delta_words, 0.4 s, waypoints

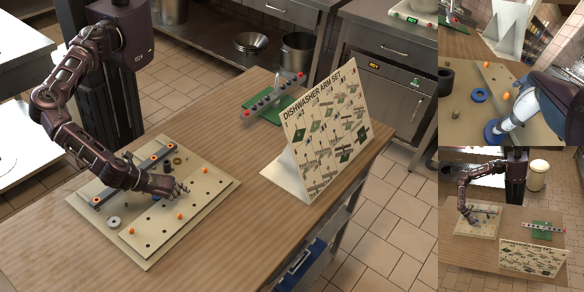R -126 879 746, 25 94 25, 97 -24 -6, 58, tips 13 -9 103, 13 87 104, 5 36 63, -8 34 56, -18 32 50. Base. Camera 913, 1 68 73, 100 -1 0

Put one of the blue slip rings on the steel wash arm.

R left 17 up 1 away 28 tipaway 0 open 1t500500500i500502500m500500500r500500500l500500500 B500500500
